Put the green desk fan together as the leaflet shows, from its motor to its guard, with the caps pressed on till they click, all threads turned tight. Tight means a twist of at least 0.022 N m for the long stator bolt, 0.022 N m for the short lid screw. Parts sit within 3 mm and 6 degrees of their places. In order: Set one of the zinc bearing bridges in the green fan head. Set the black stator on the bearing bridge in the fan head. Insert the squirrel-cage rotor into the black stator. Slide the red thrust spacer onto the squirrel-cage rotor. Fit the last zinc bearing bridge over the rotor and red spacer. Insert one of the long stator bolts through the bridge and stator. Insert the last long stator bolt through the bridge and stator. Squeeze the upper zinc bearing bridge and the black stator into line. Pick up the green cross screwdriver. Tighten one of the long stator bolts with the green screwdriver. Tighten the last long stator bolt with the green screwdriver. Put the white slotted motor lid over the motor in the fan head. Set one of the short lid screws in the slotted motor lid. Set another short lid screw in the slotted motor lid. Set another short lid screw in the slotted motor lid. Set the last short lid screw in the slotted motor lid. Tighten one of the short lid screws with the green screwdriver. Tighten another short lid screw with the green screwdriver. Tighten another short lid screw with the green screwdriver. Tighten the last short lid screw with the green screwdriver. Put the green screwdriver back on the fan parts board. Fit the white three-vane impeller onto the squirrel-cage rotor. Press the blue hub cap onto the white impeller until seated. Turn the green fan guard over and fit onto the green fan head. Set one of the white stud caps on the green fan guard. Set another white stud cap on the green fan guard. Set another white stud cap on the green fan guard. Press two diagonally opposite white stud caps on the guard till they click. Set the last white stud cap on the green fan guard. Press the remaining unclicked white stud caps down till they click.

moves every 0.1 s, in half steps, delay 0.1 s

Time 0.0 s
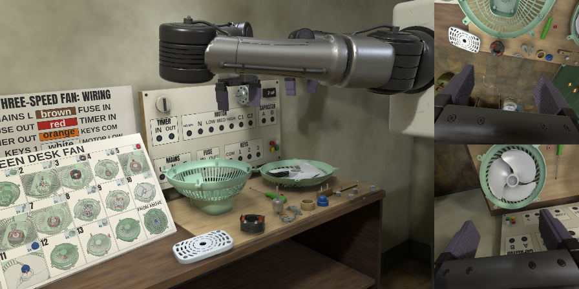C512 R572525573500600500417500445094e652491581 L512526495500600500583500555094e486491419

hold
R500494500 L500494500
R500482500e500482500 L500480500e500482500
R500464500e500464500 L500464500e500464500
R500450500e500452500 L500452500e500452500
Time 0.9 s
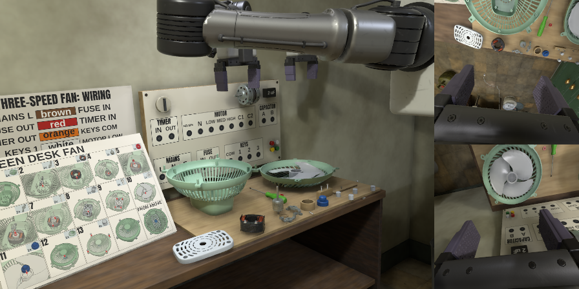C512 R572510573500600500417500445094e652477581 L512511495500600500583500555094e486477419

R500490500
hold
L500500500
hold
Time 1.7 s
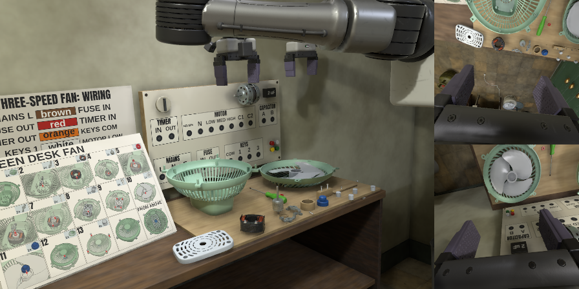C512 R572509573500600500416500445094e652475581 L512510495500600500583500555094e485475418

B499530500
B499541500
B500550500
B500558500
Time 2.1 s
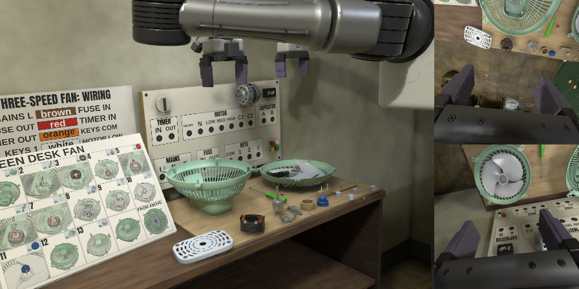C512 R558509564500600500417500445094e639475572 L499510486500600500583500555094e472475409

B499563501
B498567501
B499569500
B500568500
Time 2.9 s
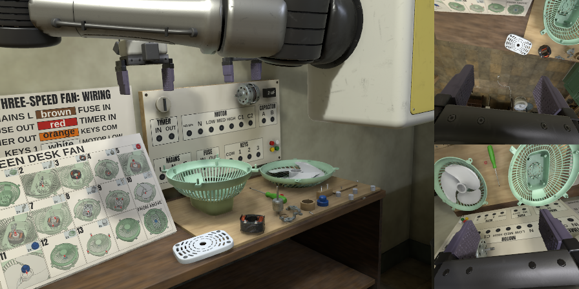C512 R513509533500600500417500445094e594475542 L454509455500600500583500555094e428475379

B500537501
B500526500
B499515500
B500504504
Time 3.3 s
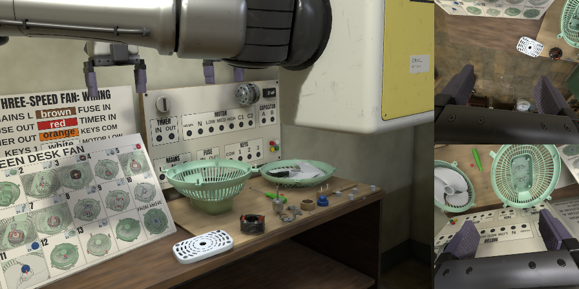C512 R503509526500600500417500445094e584475535 L443509448500600500583500555094e418475372

B501500516
B500499529
B499500534
B500500525
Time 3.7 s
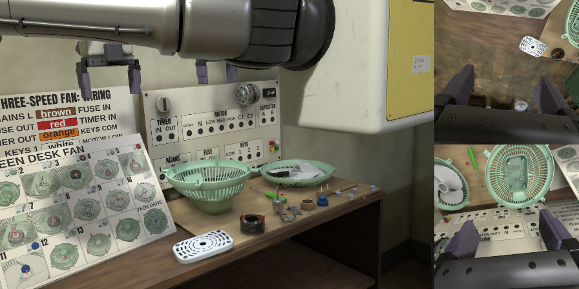C512 R495509522500600500421500439094e575475536 L441509440500600500579500561094e421475362

hold
hold
hold
hold
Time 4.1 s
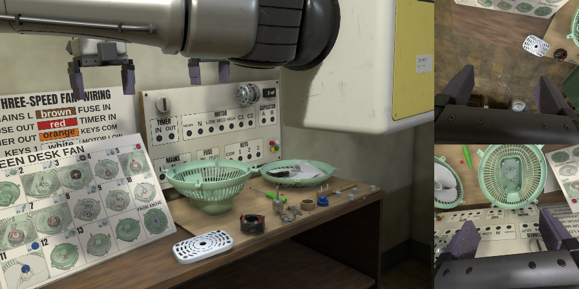C512 R494509521500600500422500438094e573475536 L441510438500600500578500562094e421475360

hold
hold
hold
E498500
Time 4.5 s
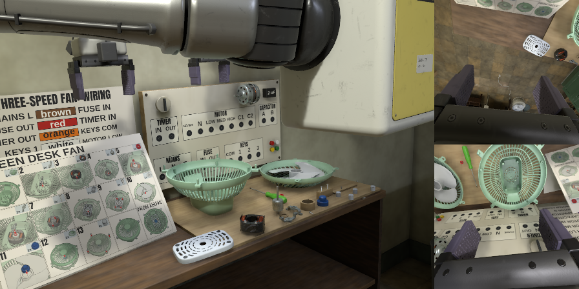C512 R493509521500600500422500438094e573475536 L441509438500600500578500562094e421475360

E481501
E452503
E422505
E406506
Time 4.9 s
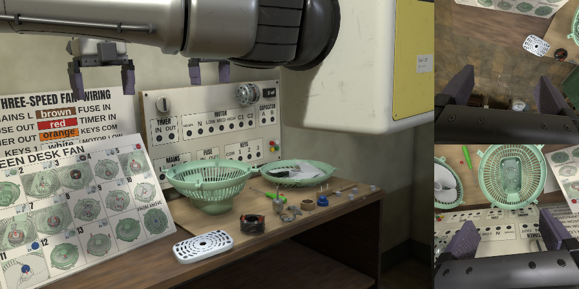C512 R493509521500600500422500438094e573475536 L441509438500600500578500562094e421475360

E411506
E437504
hold
hold
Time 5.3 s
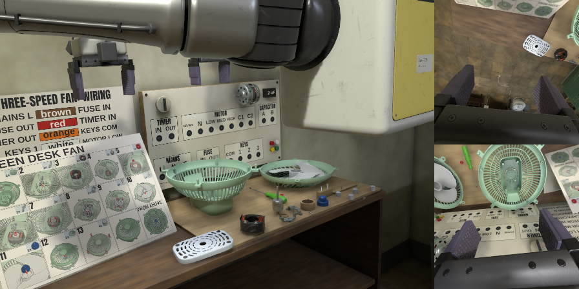C512 R493509521500600500422500438094e573475536 L441509438500600500578500562094e421475360

hold
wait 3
R500500500500500500460
R500500500500500500460
R500500500500500500460
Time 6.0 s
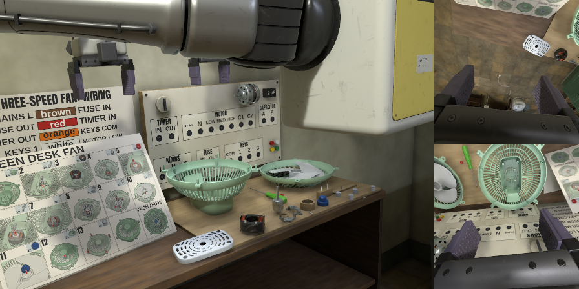C512 R493509521500600500422500438094e573475536 L441509438500600500578500562094e421475360

hold
R500500500500500500460
R500500500500500500460
R500500500500500500461
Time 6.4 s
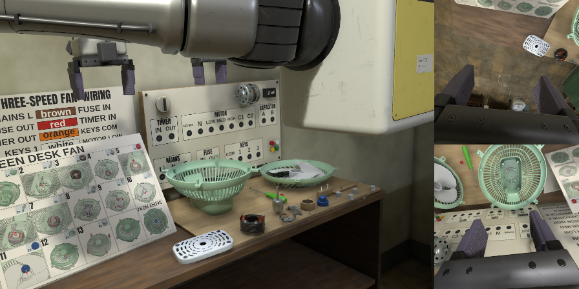C512 R493509521500600500422500438058e573475536 L441509438500600500578500562094e421475360

hold
hold
hold
hold
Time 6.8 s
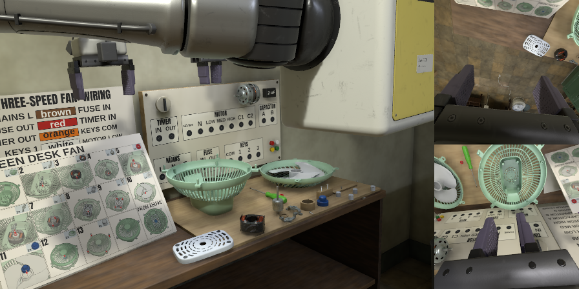C512 R493509521500600500422500438028e573475536 L441509438500600500578500562094e421475360

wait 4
R499502502502500501500
R495506503502498504500
R491512505502496507500
R485518506504494511500
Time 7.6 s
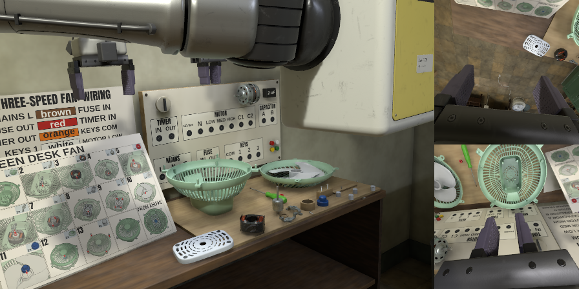C512 R493510521498600501422499437028e573476536 L441509438500600500578500562094e421475360

R481522508507494513500
R477526510509492517500
R474530513512488520500
R472534513514486524500
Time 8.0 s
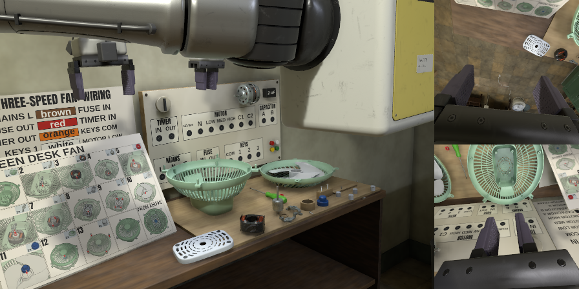C512 R488515523487599506426495433028e574479537 L441509438500600500578500562094e421475360

R467534512516484528500
R463532511518480529500
R460532509521476532500
R459530506522472533500
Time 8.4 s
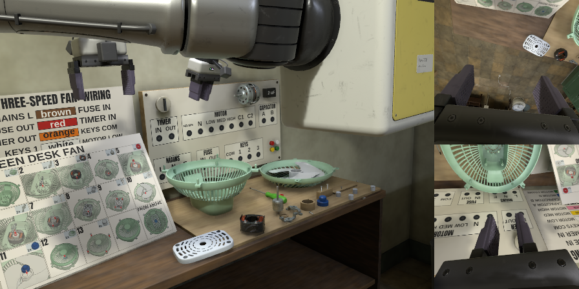C512 R481522526467593515437490423028e576486538 L441509438500600500578500562094e421475360

R460526499524468537500
R459520493527466540500
R460514486530462539500
R463508476532458540500
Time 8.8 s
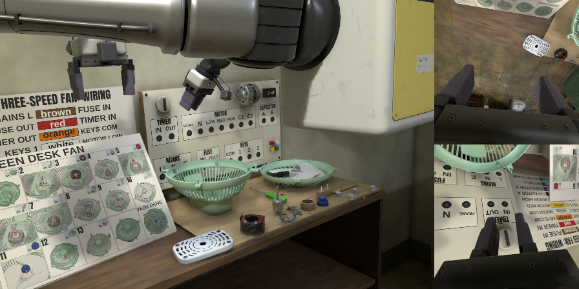C512 R473527525440577520460492409028e579494538 L441509438500600500578500562094e421475360

R469502468535456543500
R474494459536454544500
R480486448539452544500e521536499
R486480440541452545500e520534498
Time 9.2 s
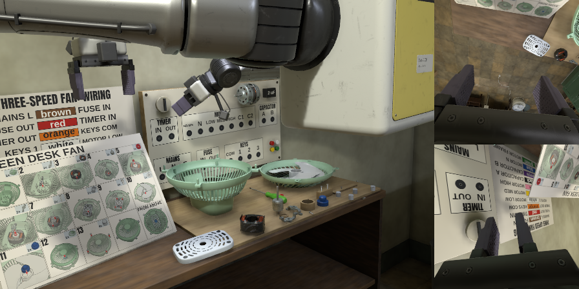C512 R466526518414550512492509401028e584502538 L441509438500600500578500562094e421475360

R497478433544450545500e521538496
R506480425545448543500e519538495
R516482418548448543500e519534495
R527486411549448544500e518534494
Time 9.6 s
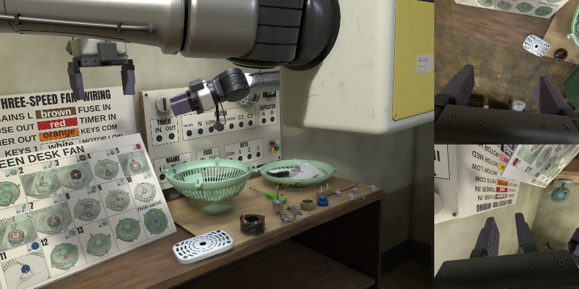C512 R466522503403520489519542411028e588510537 L441509438500600500578500562094e421475360

R536494409552446541500
R547506405551446538500
R557516405554446538500
R566530407557444535500e519530492
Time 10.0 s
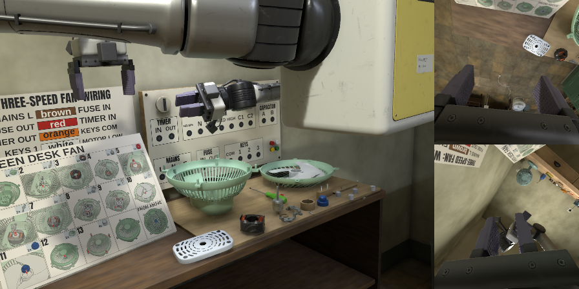C512 R475522484410503456530577444028e592517536 L441509438500600500578500562094e421475360

R574542413558444530500e519528492
R580556421557446527500e520530491
R583568431559446526500e520528491
R584578442558446523500e519526489
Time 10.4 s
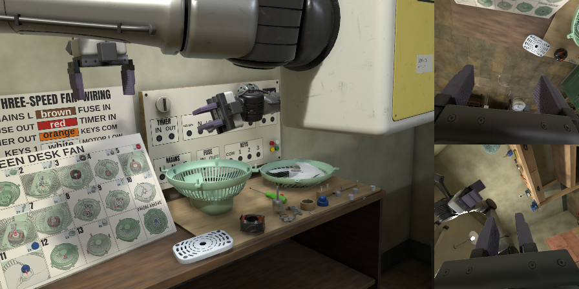C512 R491532466433510426523597493028e596523534 L441509438500600500578500562094e421475360

R582586455558448520500e519526489
R580590466558450517500e519526489
R579592481560452514500e517522491
R573590494560456512500e517522491
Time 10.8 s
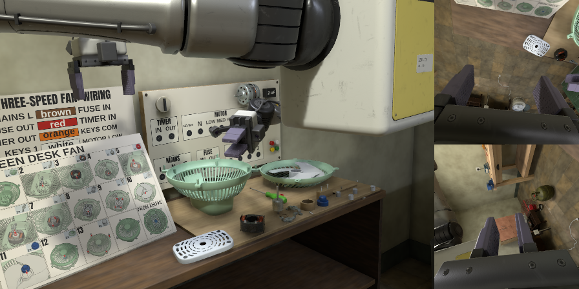C512 R508550457460536416503592539028e600528532 L441509438500600500578500562094e421475360

R568588508557458509500e519522489
R563584517555462508500e517520488
R557578525555464505500e516516490
R551570533552468503500e515516491
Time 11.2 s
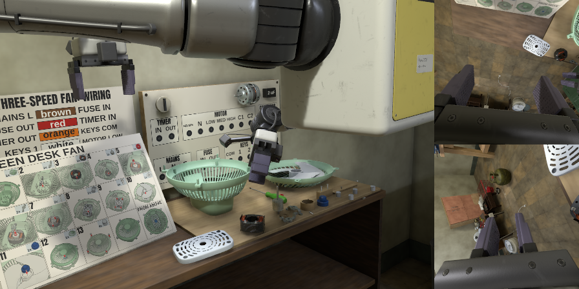C512 R522568459479567429481569570028e604532530 L441509438500600500578500562094e421475360

R545562540550472501500e515516491
R541556542548474500500e515516491
R536546541545478498500e512514492
R531538542542480498500e512512492
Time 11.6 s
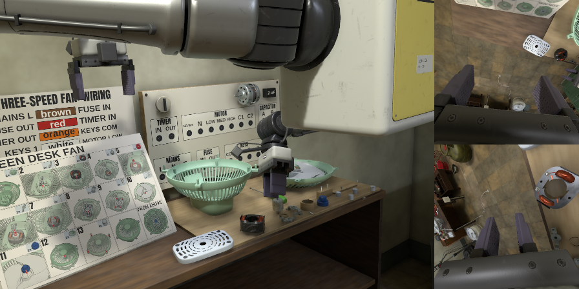C512 R531581467491588454464541584028e607536528 L441509438500600500578500562094e421475360

R528530542538484497500e512512492
R526524541535486497500e511510493
R521520537531488496500e509510495
R518516535528490497500e508508493
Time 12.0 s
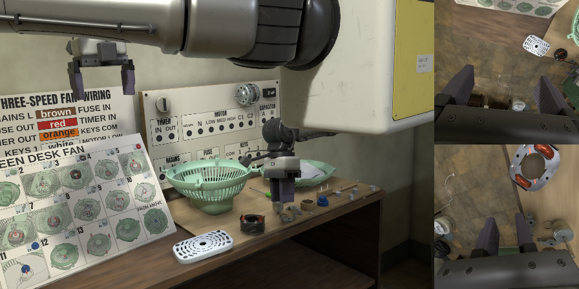C512 R537587476497598478454518587028e610538526 L441510438500600500578500562094e421475360

R515510530525494497500e508506493
R514508524520494498500e507506495
R511506519517496498500e505504497
R508504516512496497500e502504497
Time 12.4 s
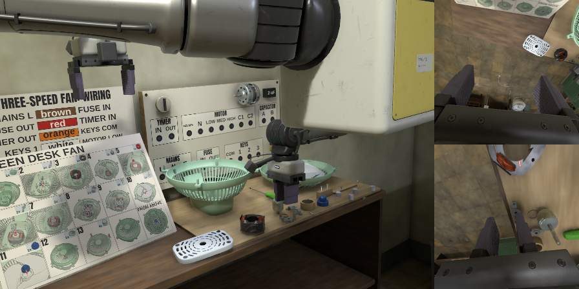C512 R540589482499600494450504587028e611539525 L441510438500600500578500562094e421475360

R505500509508498499500
hold
R502500501
hold
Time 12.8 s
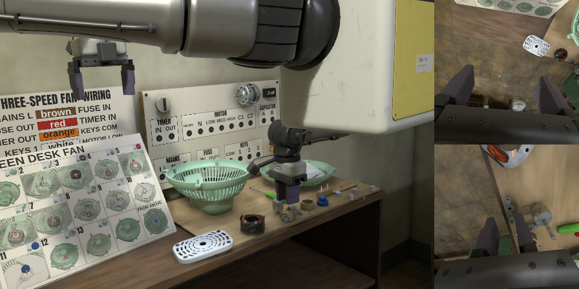C512 R541589484500600500449500586028e612539525 L441510438500600500578500562094e421475360

hold
hold
R503532505
R504562511
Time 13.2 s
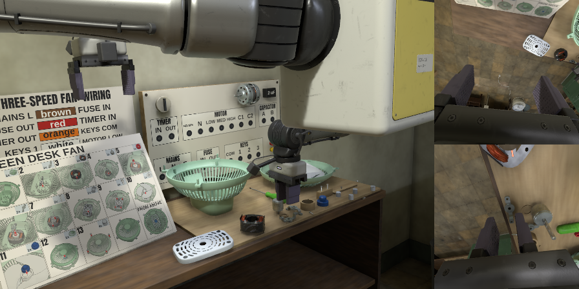C512 R541590484500600500449500586028e612540524 L441509438500600500578500562094e421475360

R504570508501502498500
R502558504
R499536502
hold
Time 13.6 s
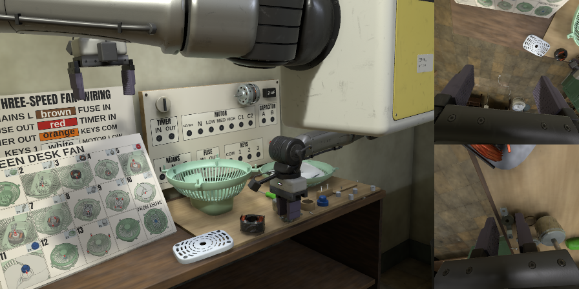C512 R542603485500600500450500587028e613543522 L441509438500600500578500562094e421475360

hold
R500498500500500500494
hold
hold
hold
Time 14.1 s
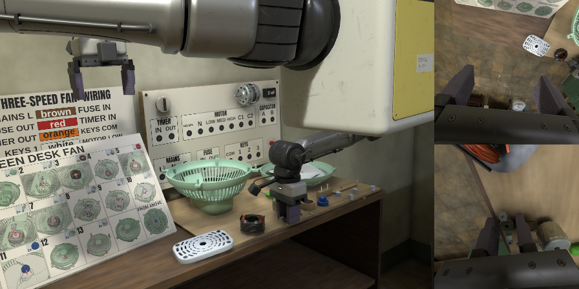C512 R542603485500600500450500587028e613543522 L441509438500600500578500562094e421475360

hold
R501500498500500500494
hold
hold
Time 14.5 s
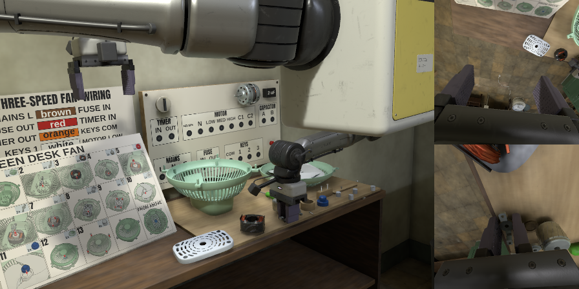C512 R542603485500600500450500587020e613543522 L441509438500600500578500562094e421475360

R500500500500500500494
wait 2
R498476496
R495448493
R483426492500494500500
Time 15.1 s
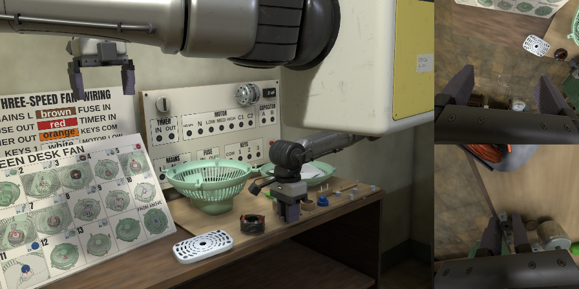C512 R541600485500600500450500587019e613542523 L441509438500600500578500562094e421475360

R474420495500484500500
R459416511500464500500
R446418529500444500500
R437422544498434499500
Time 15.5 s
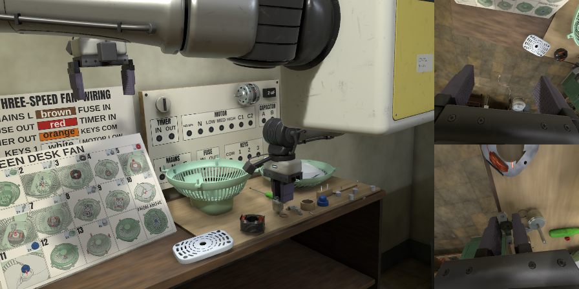C512 R535583485500600501435500576019e604535528 L441510438500600500578500562094e421475360

R434430548498430499500
R440448544500426500500
R442466541500422500500
R443482539500418500500
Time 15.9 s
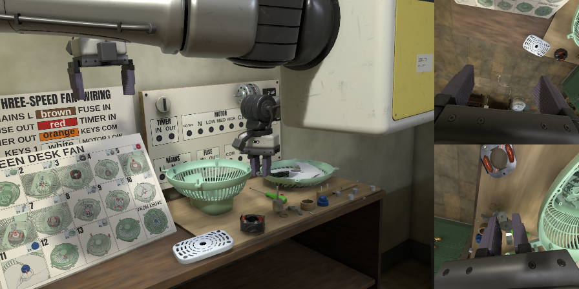C512 R522571495500600500406500534019e593523533 L441509438500600500578500562094e421475360

R442490541499414502500
R444498542499414502500
R442506541500416500500
R438518543502428501500
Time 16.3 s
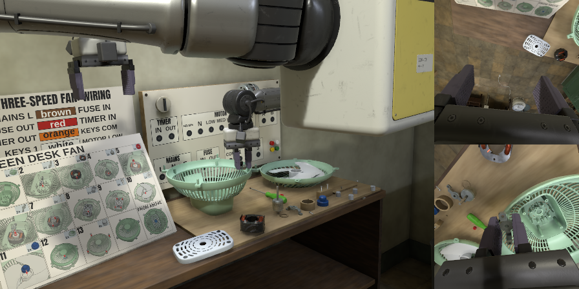C512 R510569503500600499404500474019e584517534 L441509438500600500578500562094e421475360

R434528548502446501500
R432544551500470500500
R430554549
R442552541502498501500
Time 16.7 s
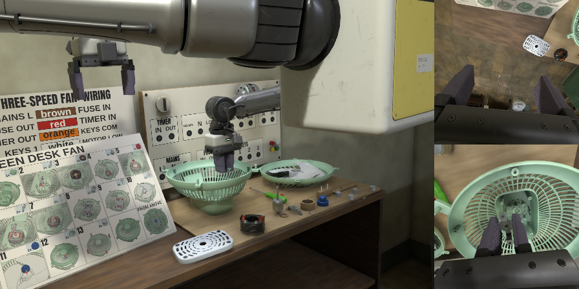C512 R496576513501600500417500444019e573517531 L441509438500600500578500562094e421475360

R459540529
R476526517
R489514507
hold
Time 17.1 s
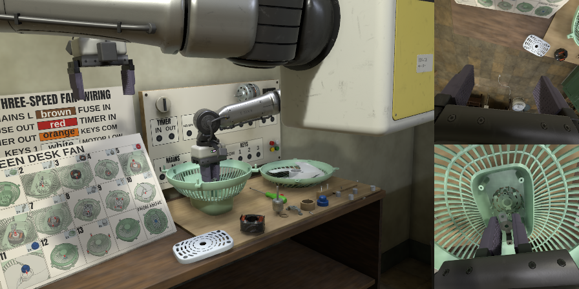C512 R488583519500600500418500443019e567520527 L441509438500600500578500562094e421475360

hold
R500500500
hold
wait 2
R502524501
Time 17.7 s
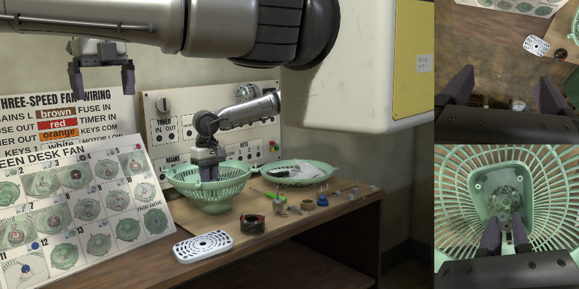C512 R488584519500600500417500444019e567520527 L441509438500600500578500562094e421475360

R500550503497500500500
R502570501
R500570500
R502554501
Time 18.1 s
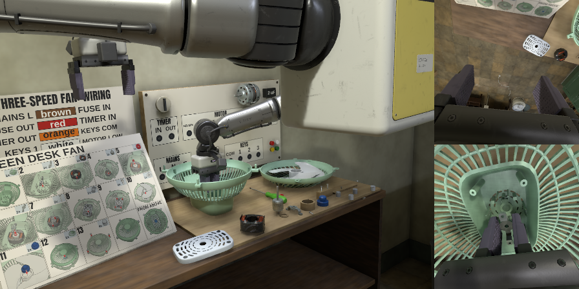C512 R488594519500600499417500444019e566525524 L441509438500600500578500562094e421475360

R502532501
R500516500
R500508500
hold
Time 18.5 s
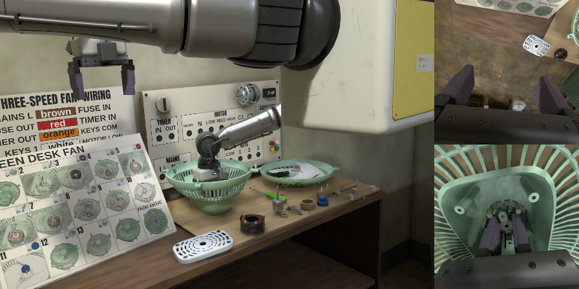C512 R488601519500600499417500444019e565528522 L441509438500600500578500562094e421475360

hold
R500504500
R500510500
hold
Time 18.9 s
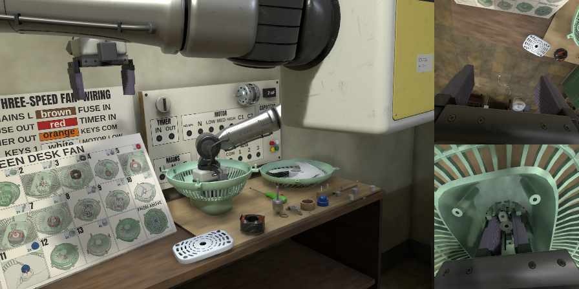C512 R488602519500600499417500444019e565528522 L441509438500600500578500562094e421475360

hold
hold
R500500500500500500510
R500500500500500500506
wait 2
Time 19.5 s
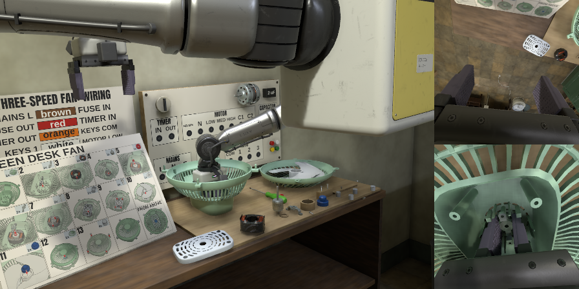C512 R488602519500600499417500444022e565528522 L441509438500600500578500562094e421475360

hold
hold
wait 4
R500484500
R500454500
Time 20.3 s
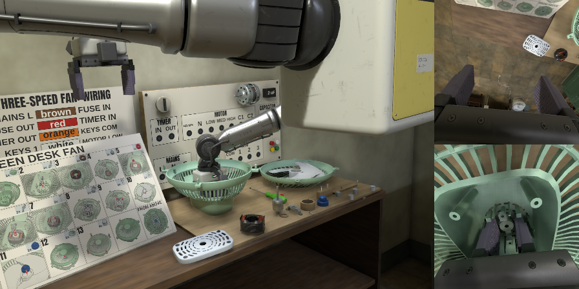C512 R488601519500600499417500444025e565528522 L441509438500600500578500562094e421475360

R499420502
R499398502
R499402502
R500426500
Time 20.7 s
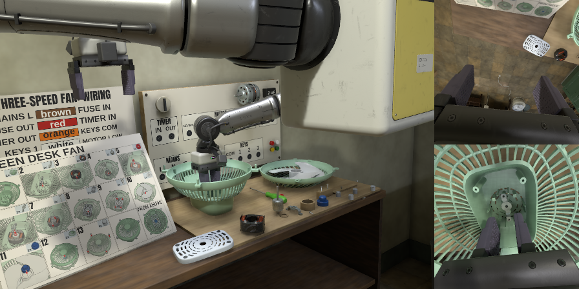C512 R488582520500600499417499444025e568519528 L441509438500600500578500562094e421475360

R501458498
R501482498
R500494500
hold
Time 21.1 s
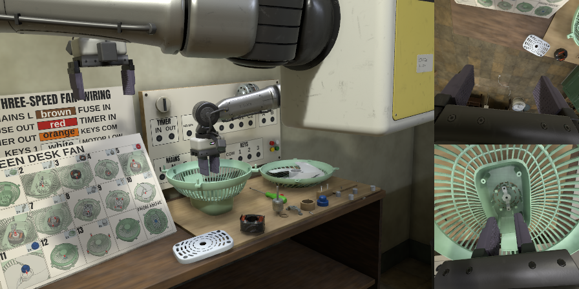C512 R488577519500600499417500444025e568516529 L441509438500600500578500562094e421475360

hold
hold
R513488477500528500521
R529476454500558500540
R541470438500578500540e534514509
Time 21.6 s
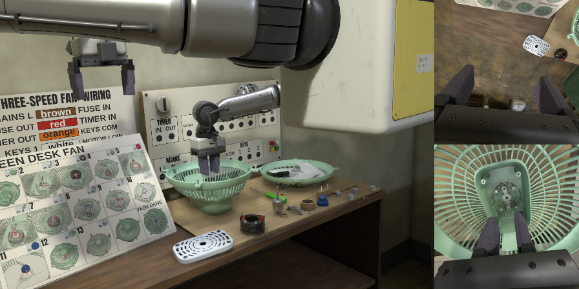C512 R490575516500600499411499455025e571516530 L441509438500600500578500562094e421475360

R546472435500584497540
R544478435500586497540
R541486438500588500540
R541494438500588500533
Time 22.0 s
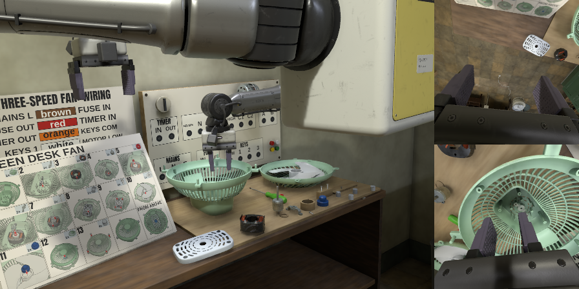C512 R499570503500600500401500513046e576520531 L441509438500600500578500562094e421475360

R541500438498588499500
R540500437498590499500
R538500439501590498500
R540500440501588498500
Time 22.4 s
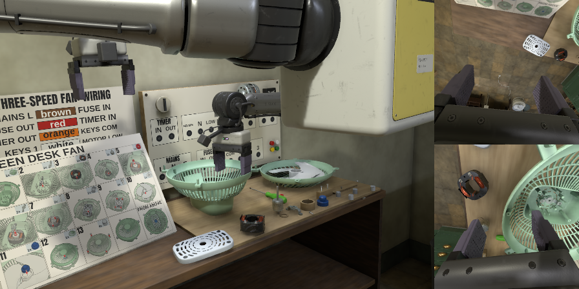C512 R508569490500600499429500570074e580528528 L441509438500600500578500562094e421475360

R540502440500588500500
R536512445500588500500e508532483
R529528454498586499500e509532482
R519558469498574499500
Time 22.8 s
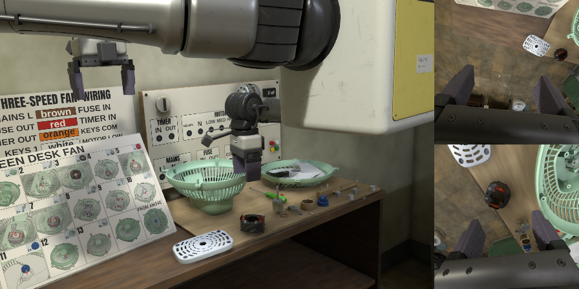C512 R515571478500600500484500599074e582536524 L441510438500600500578500562094e421475360

R515584478500560500500
R509580489501542498500
R502556497500526500500
R499530502500512500500
